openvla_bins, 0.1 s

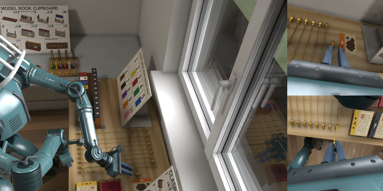R -332 300 1452, 7 65 75, 48 64 -60, 10. L -63 351 1516, 72 46 52, 8 69 -72, 17. Base. Camera 1349, 8 -72 -69

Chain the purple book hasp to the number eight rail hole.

128 128 128 128 128 128 0 132 129 132 128 128 128 40 128 128 128
